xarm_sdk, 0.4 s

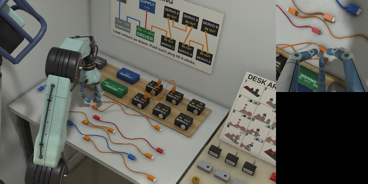R 413 146 53, -7 -21 -98, 10 97 -22, 27, tips 0 -22 147, 19 11 146, -19 11 146. Base. Camera -564 -673 1152, 66 40 -64, 56 -83 5
arm.set_servo_cartesian([413.5, 146.0, 53.0, -167.5, -2.5, 173.3])
arm.set_gripper_position(164)
arm.move_thumb(0.0, -21.9, 146.8)
arm.move_index(19.0, 11.0, 146.3)
arm.move_middle(-18.5, 10.6, 146.3)
base.move(0.0, 0.0, 0.0)

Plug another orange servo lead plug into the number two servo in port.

arm.set_servo_cartesian([410.5, 134.6, 36.7, -167.5, -2.4, 172.8])
arm.set_gripper_position(166)
arm.move_thumb(0.0, -22.1, 146.4)
arm.move_index(19.3, 11.1, 146.2)
arm.move_middle(-18.8, 10.7, 146.4)
